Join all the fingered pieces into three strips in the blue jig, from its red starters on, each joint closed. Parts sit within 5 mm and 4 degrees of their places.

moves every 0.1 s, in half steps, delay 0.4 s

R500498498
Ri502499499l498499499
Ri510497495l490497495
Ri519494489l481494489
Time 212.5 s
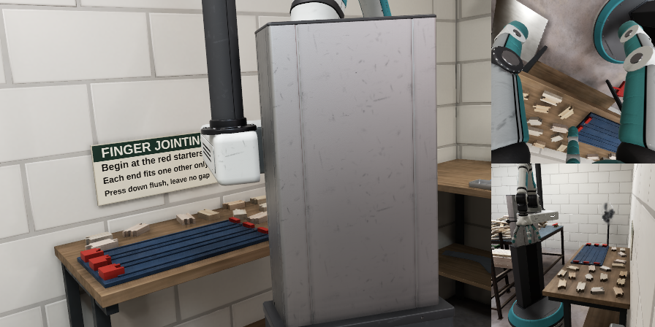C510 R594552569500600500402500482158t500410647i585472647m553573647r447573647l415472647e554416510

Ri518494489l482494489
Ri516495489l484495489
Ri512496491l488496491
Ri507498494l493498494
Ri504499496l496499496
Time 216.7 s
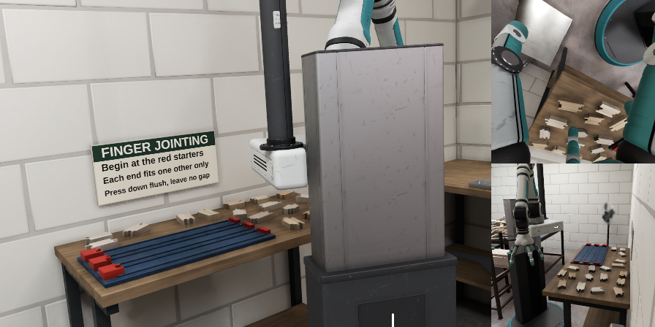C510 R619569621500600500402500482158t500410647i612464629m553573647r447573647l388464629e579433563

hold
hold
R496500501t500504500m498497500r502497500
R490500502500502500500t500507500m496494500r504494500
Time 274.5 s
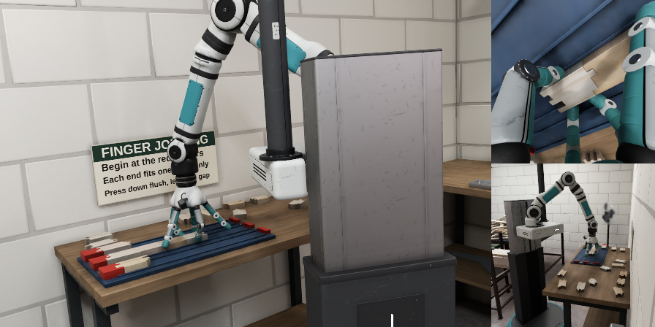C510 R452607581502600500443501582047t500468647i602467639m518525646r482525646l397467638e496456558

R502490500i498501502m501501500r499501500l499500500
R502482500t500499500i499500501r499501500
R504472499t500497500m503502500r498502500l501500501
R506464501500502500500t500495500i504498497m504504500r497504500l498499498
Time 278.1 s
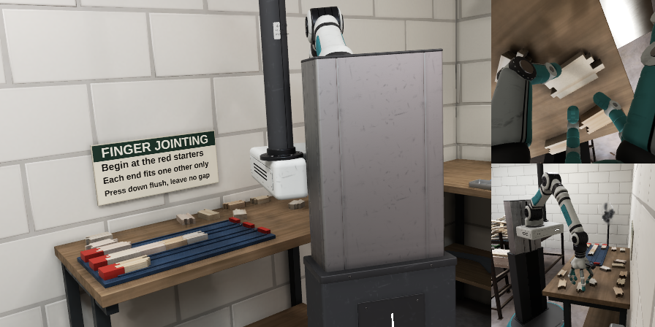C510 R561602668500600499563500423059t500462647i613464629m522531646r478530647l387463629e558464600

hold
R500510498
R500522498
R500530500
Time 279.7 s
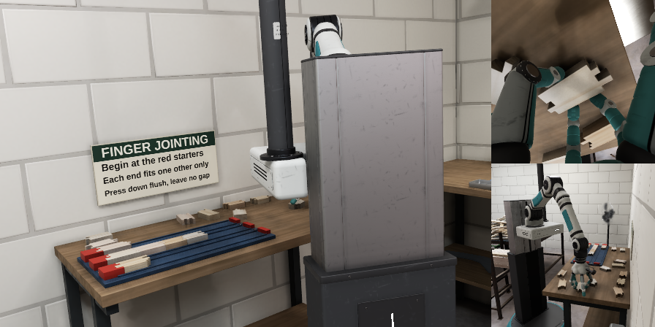C510 R560610669500600500563500423047t500469647i612464630m518527647r482526647l390464632e558469604

R500454498i495502504l504502503
R495452493500494500500i495501503l504501502
R485460485500484500500l502501501
R468474472500468500500
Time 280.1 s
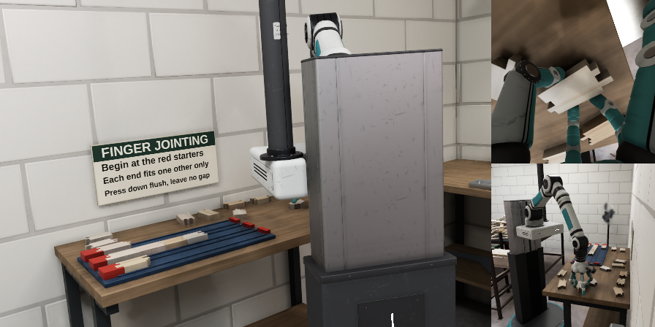C510 R560607668500600500563500423047t500469647i605466636m518526646r482526647l395466636e558467603

R449486457500450500500
R436496443500436500500
R431498438498430500500
R429498436498428500500
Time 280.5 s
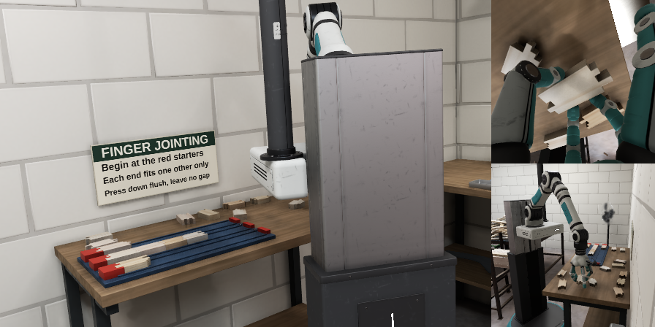C510 R558599666500600500570500428047t500469647i599467639m518526646r482526647l400467639e557461598

R429498436500426502500t500506498m501496500r500495499l501500501
R428498435500426502500
R429498436498428500500
R429498437498428500500
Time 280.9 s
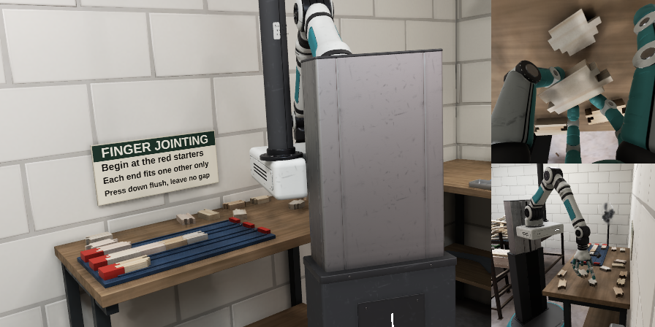C510 R543598654501600500595499469047t500469647i599467639m518526646r482526647l399467639e550455593

R429498436498428502500
R429498436500428502500
R429498436500426500500
R429498436500426500500
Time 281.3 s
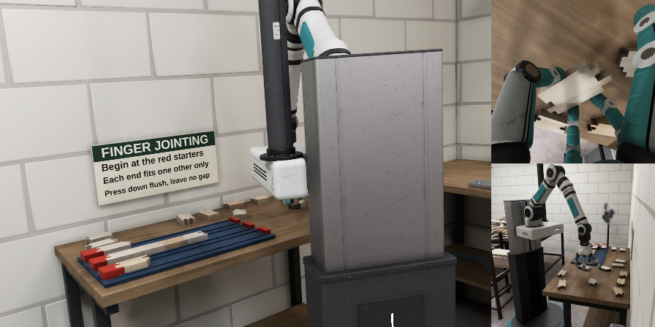C510 R527598641501600500597499524047t500469647i599467639m519526647r481526647l400467639e542450587

R429498436498428502500
R430498436498428502500
R430498436498428500500
R429498438500428500500
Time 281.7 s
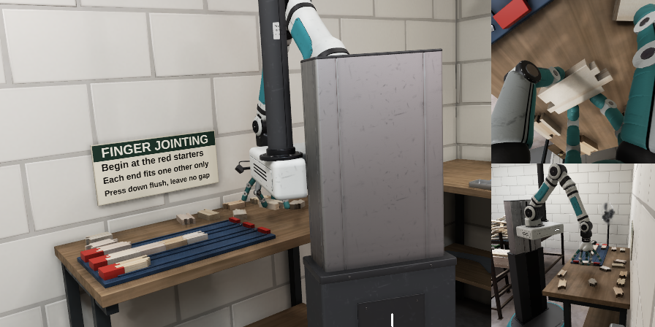C510 R511598627501600500569499572047t500469647i599467639m519526647r481526647l400468640e533447581

R429500436500428502500
R430500436498428502500
R430502436498428502500
R436504443500434502500
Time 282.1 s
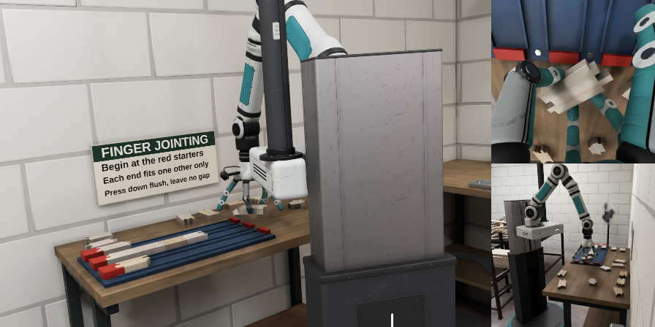C510 R495598614501600500521500598047t500469647i599467639m519526647r481526647l400468640e524446574

R446506451500444500500
R463504465498460500500
R480502480498478502500
R494500491500490502500
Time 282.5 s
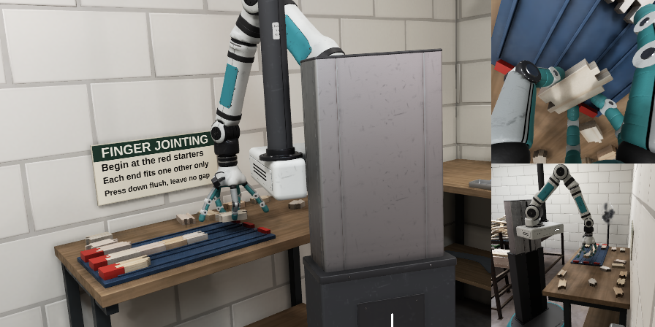C510 R479598600500600501467499594047t500469647i599467639m519526647r481526647l400468640e516446567

hold
hold
hold
R493500493
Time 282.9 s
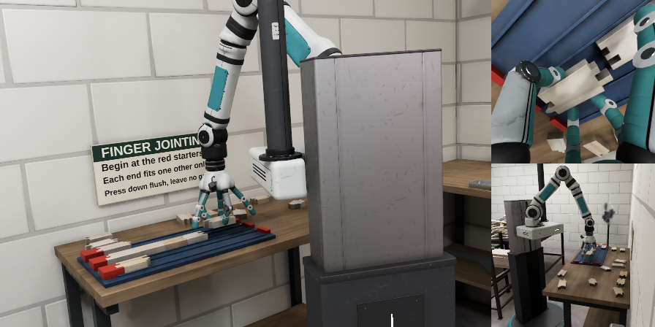C510 R472600594500600501444500583047t500469647i599467639m519526647r481526647l400468640e510447564

R484502489500500498500
R483504487
R488504490
R495506493
R499512496
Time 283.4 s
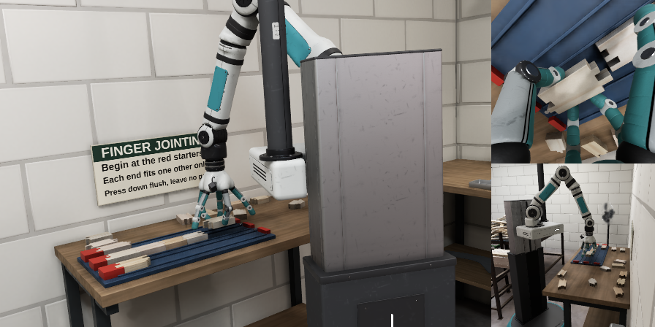C510 R471600593500600501444499583047t500469647i599467639m519526647r481526647l400468640e510447563

R502516498
R502518500
R502518498
R502516498
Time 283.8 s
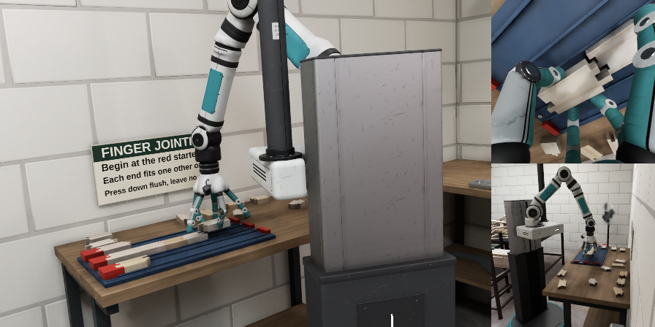C510 R468601591501600500443500582047t500469647i599467639m519526647r481526647l400468640e507449563

R499510496
R497504496
hold
hold
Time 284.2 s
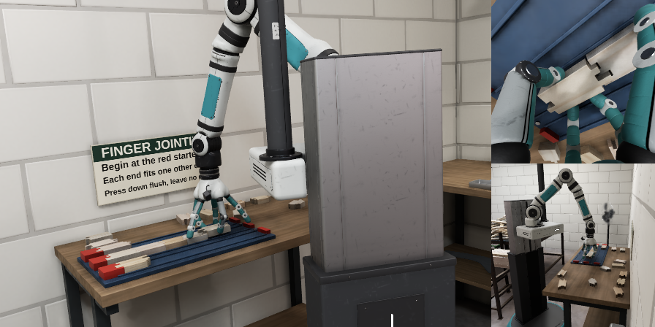C510 R468606591501600500443500582047t500469647i599467639m519526647r481526647l400468640e505452564

hold
Rt500503499m500498499r500497499
R502496498t500501500m500500501r500500501
Rt500499500m500501500r500501500
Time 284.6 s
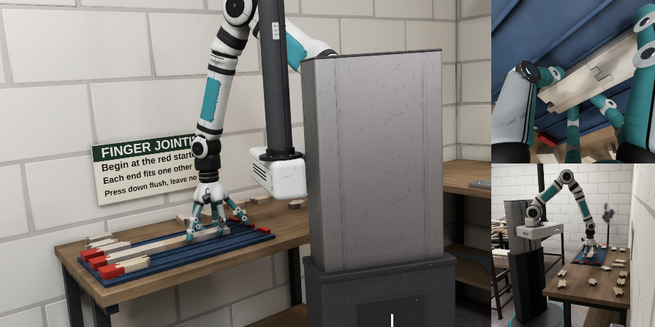C510 R467607591501600500443500582047t500469647i599467639m519526647r481526647l400468640e504453565

R502496500m501501500r499501500
R502490500t500499499
R502482500t500499500m502501500r499501500
R504472497t500495500i501500499m503504500r497504500l499500499
R504466501t500492500i507498495m505506500r495506500l493498495
R507468513500496500500t500490499i508498494m506508499r494508499l490497493
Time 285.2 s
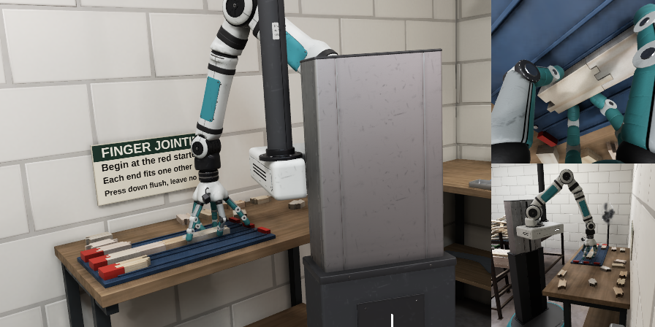C510 R467607591501600500443500582050t500467648i599467639m519527647r481527647l400468640e504453564

R513476526500492500500t500490499i508498495m506509499r493509499l490497492
R519486547500488500500t500490500i506498496m507509500r493510500l493498494
R525496566500484500500t500489500i504499497m507510500r493510500
R529500578500482500500t500489500i504499497m507510500r493510500
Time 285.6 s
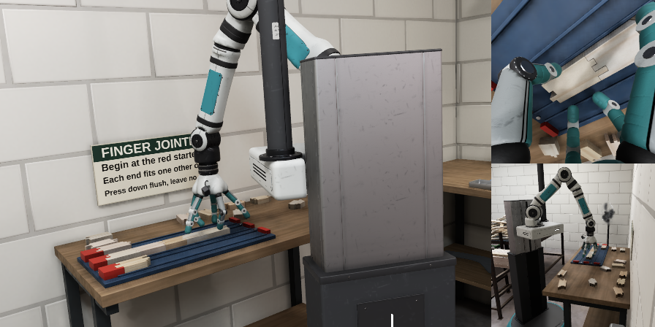C510 R467601591501600501443500582061t500461647i602466637m523531647r478531647l397467637e507449563

R532498581500480500500t500489500i503499497m507510500r493510500l498499498
R533496583500480500500t500489500m507510500r493510500
R533498583500480500500t500489500m507510500r493510500
R532500581502480500500t500489500m507510500r493509500
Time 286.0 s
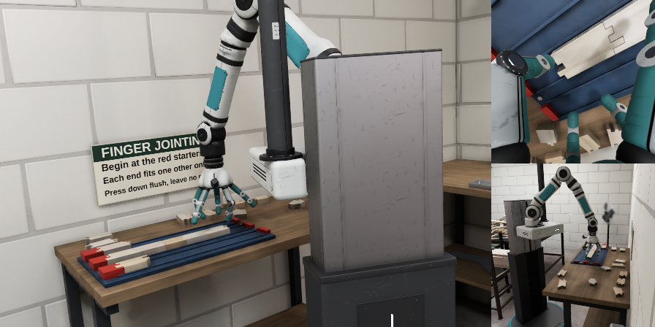C510 R471599603501600500435500576087t500448647i610464632m530542647r470542647l389464630e511449566

R532498581502480500500t500488500m507509500r493509500
R533498583500480500500t500488500m507509500r493509500
R533498583500480500500t500492500m504505500r496506500
R533498583502480502500
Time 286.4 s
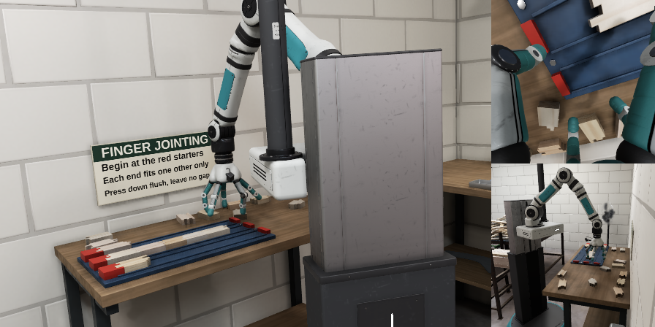C510 R478599622500600500424501565115t500435647i612464629m539553647r461553647l387463629e515452576

R530498582502480502500t500500499
R530498582502480500500
R533498583500478500500
R533500583500478500500
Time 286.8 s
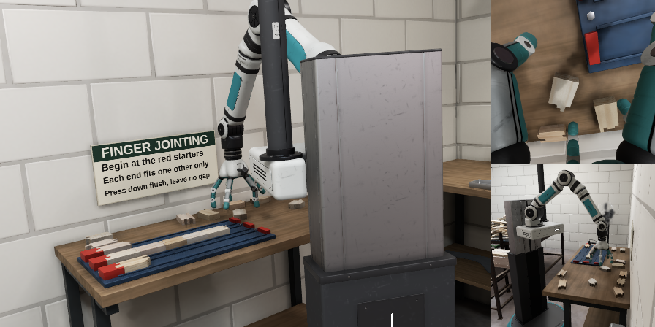C510 R485599640500600499415501552139t500422647i613464629m545563647r454563647l387463629e519457584

R533500583502480500500
R532504581502480500500
R531508577500480500500
R528510568500484500500
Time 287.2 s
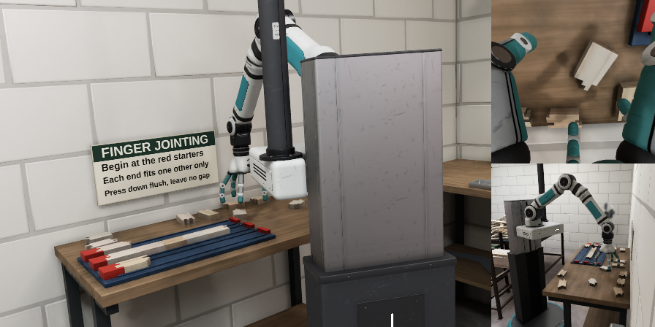C510 R491599659500600499407500538139t500422646i613464629m545563647r455563647l387463629e523463593

R521508555502488500500
R515504534502492502500
R509502517502496502500
hold
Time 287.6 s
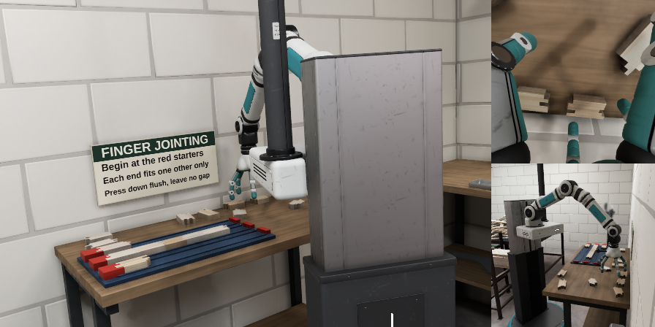C510 R498601676500600499403500523139t500422646i613464629m545563647r455563647l387463629e527473601

hold
R502498498500500500500
hold
R502500498
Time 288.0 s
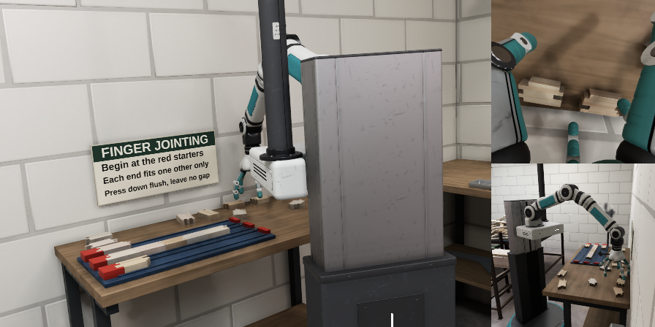C510 R500602683500600500402500518139t500422646i613464629m545563647r454563647l387463629e528480605

R502510500
R500520500
R500528500
R502528500
R504522497
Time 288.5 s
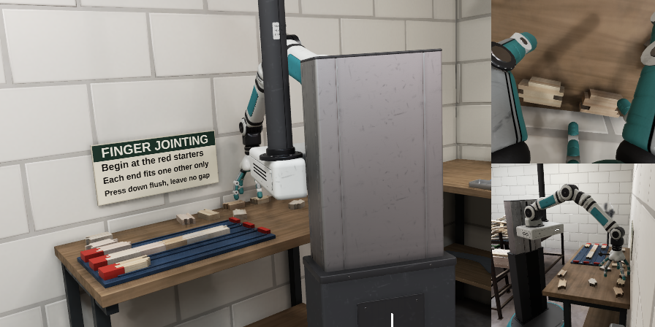C510 R500602683500600500402500518139t500422646i613464629m545563647r455563647l387463629e528480605

R502512498
R498506492
R495500485
R491496475
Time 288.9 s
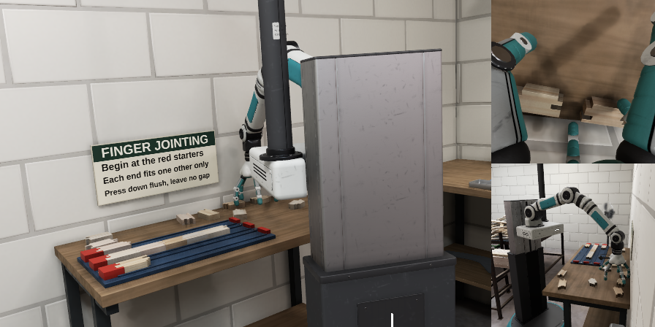C510 R500609684500600500402500518139t500422646i613464629m545563647r455563647l387463629e528484606

R488496470
R488498468
R487498466
R487498466
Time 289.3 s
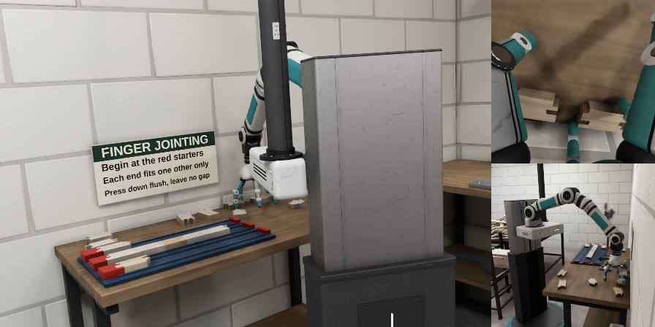C510 R499610682500600500402500518139t500422646i613464629m545563647r454563647l387463629e527485606

R488496468
R488498468
R486498468
R491498473
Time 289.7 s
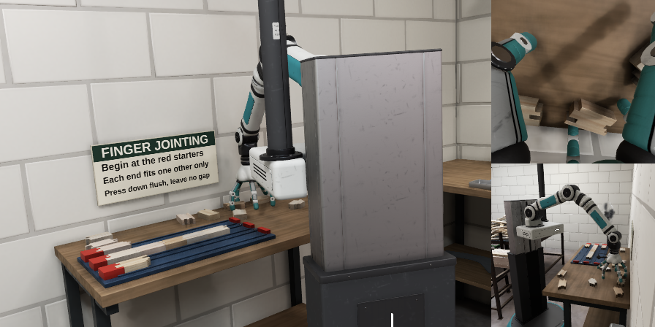C510 R496610675500600500402500518139t500422646i613464629m545563647r454563647l387463629e525480604

R494496481t500502501r500499500
R498486492t500506501m498497500r502497500
R502474500t500509501m496494500r504494500
R504466501t500511500m494492500r506492500
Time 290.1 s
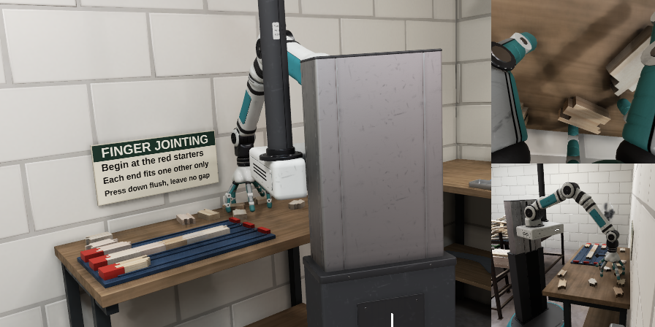C510 R492610668500600500402500518139t500422646i613464629m545563647r454563647l387463629e523477601

R504466501m494491500r506491500
R502476500t500505500m494491500r506491500
R500488498500502500500t500503500m494491500r506491500
R494492499500508500500t500504500m493491500r507491500
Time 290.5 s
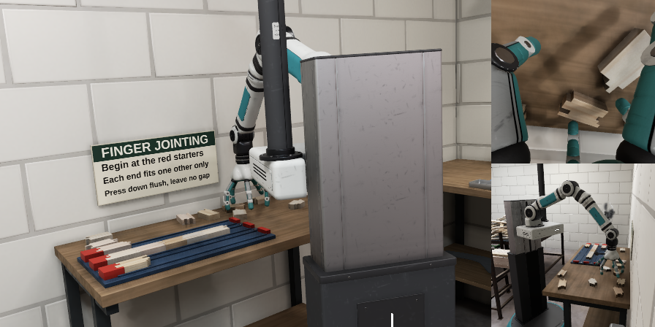C510 R492607667500600500402500518129t500429647i613464629m543559647r457559647l387463629e523474600

R490492500500514500500t500506500m493491500r507491500
R485494499500520500500t500508500m493491500r507491500
R484494499500522500500t500508500m493491500r507491500
R482496500500522500500t500508500m493490500r507490500
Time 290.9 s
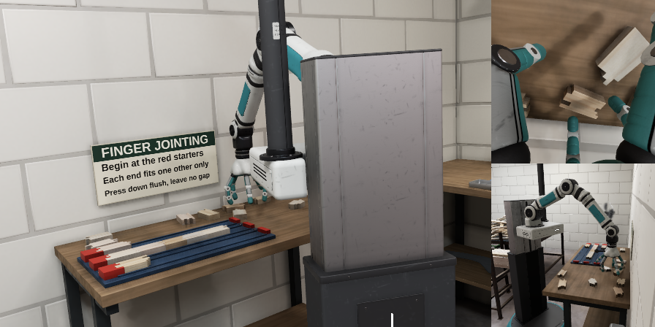C510 R492603667500600500402500520107t500436647i613464629m536548647r464549647l387463629e524471598

R482498500500524500500t500509500m494491500r507491500
R482498500500524500500t500510500m497495500r503495500
R482498500500524500500t500511500m498497500r502497500
R482498500500524500500t500502499m498498499r501498499
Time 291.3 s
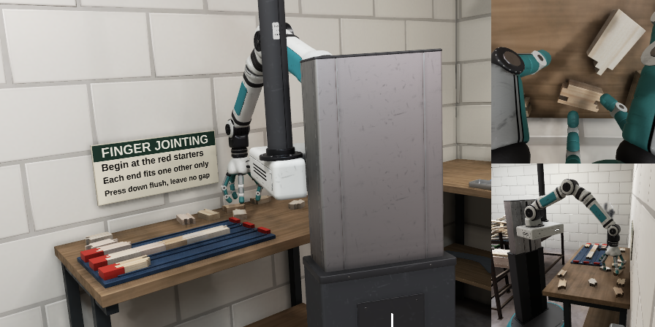C510 R488602667500600500406500534084t500445647i613464629m528538647r472538647l387463629e522472598

R482498500500524500500t500503499i497501503m497496499r503496499l503501503
R482496500500524502500t500502500i501500500m499500500r501499500l499500500
R482498500500522502500t500504500
R482498500500522500500t500504500l499500499
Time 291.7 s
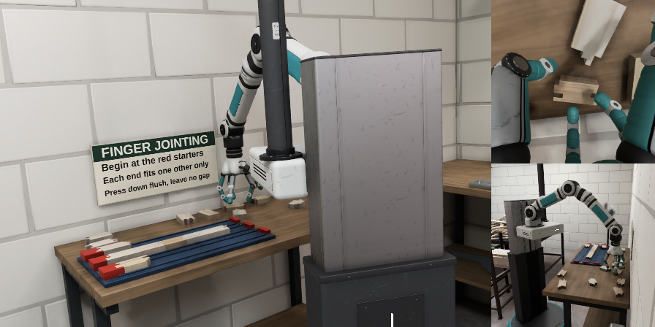C510 R483602668500600499414501551065t500457647i613464629m523531647r477532647l387463629e520473598

R482498500500524500500t500502499i499500501m499499499r501499499l501500500
R482496500500524500500t500502500i499500500m501500500r500501500l499500499
R482498500500524500500l497499497
R482498500502522500500i501500499
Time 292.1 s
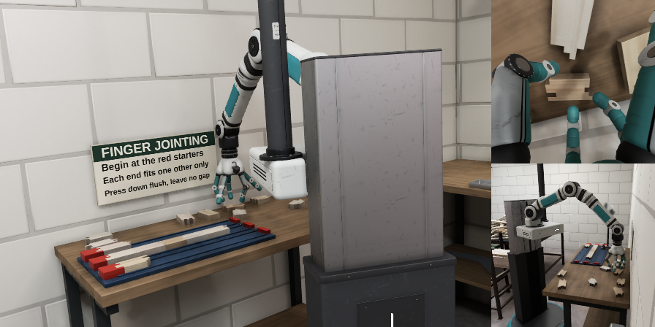C510 R479602668500600499424500565061t500459646i613464629m522530647r478530647l387464629e518475598

R483498497500522500500l497499497
R485496499500520502500
R488498500500516502500
R494498499500510500500
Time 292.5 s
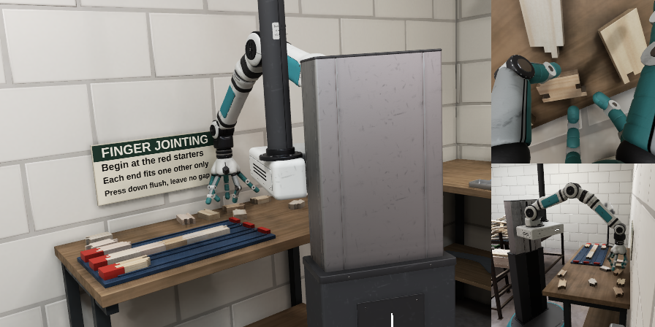C510 R474602668500600499437501578059t500462646i612464630m522530647r478531647l389464631e515477598

R498498498
R500496498500502500500
hold
hold
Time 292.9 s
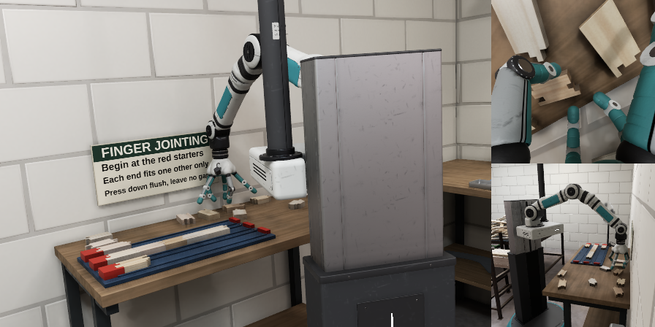C510 R471602668500600499448500586060t500462646i613464629m522530647r478531647l389464631e514479597

hold
R517498495502504500500
R531498492502512500500
R543498502500524502500
R547498519500532502500
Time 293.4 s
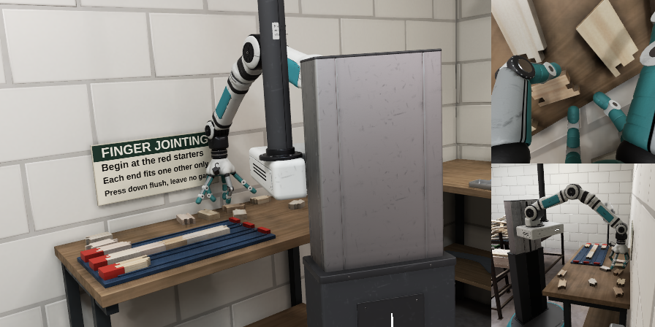C510 R470602668500600499450501586060t500462646i613464629m523530647r478531647l389464631e513479597

R532498528500528500500
R513498526500518500500
R503500514500508500500
R503498504
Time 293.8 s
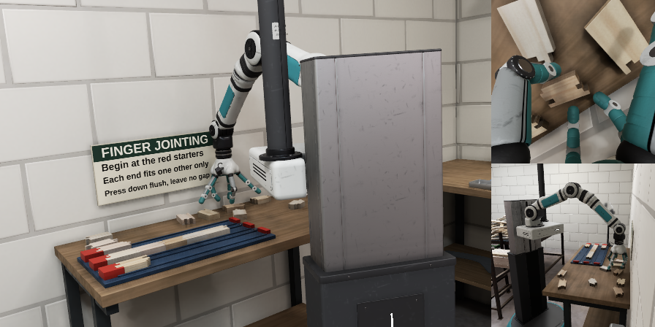C510 R476602668500600500458500591060t500462646i613464629m523530647r478531647l389464631e516476597

hold
hold
R502510500
R500522502
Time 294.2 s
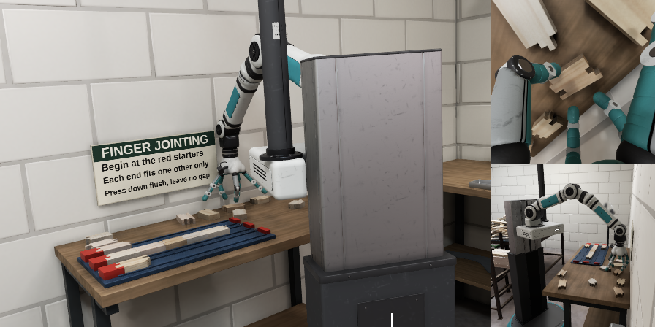C510 R479602673500600500472500596060t500462646i613464629m523530647r478531647l389464631e518479600

R500530502
R502530502t500501500m499499500r501498500
R502522500t500505500m496496500r503495500
R502512498t500508500m494493500r505493500
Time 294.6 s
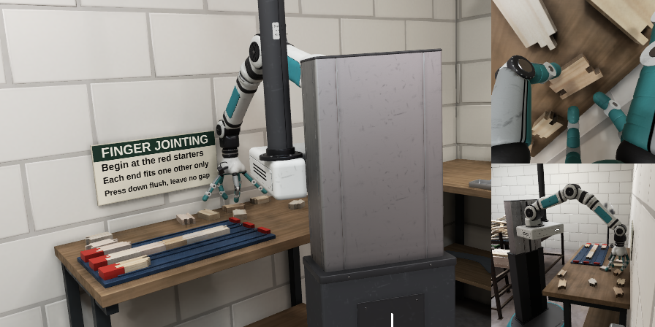C510 R480603673500600500472500596060t500462646i613464629m523530647r478531647l389464631e518479600

R502504498t500510500m493491500r506491500
Rt500504500m497495500r503495500
Rt500501499i499500501m500498499r501498499l499499499
Rt500504498i495501504m499497498r501497498l501500501
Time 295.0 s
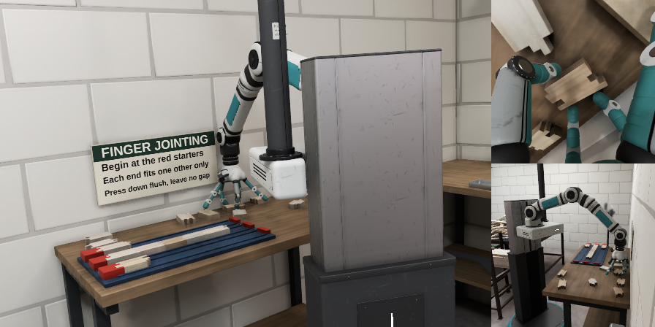C510 R480609674500600500472500596057t500463646i613464629m522529647r479529647l389464631e517484602

R504498497i494502505l503501503
R502486498i494502505l504501504
R502470500i494502504
R502456498i495502504l503501503
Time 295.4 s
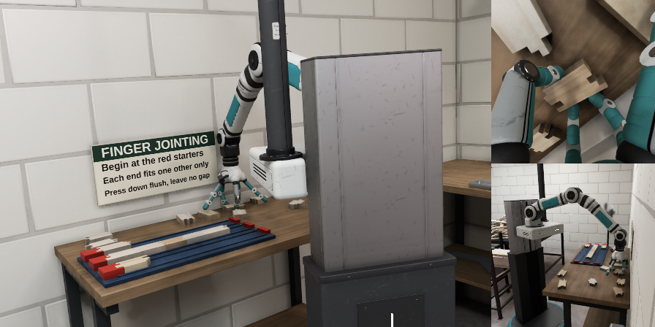C510 R479610674500600500472500596047t500467647i613464629m518525647r482525647l389464631e517485602

R501452494
R490456482500498500500i497501502m499497499
R479464465500496500500i496501503r500497499
R461480438500494500500
